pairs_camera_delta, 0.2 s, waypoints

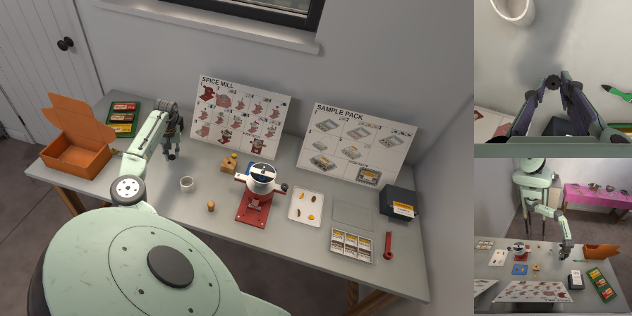R -275 -14 1231, -8 66 75, -99 3 -13, 27. Base. Camera 1004, 7 -67 -74

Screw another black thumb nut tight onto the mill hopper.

position x=+30 y=+5 z=-17 rotation rx=+0.2 ry=-6.2 rz=-7.6 grip=-10
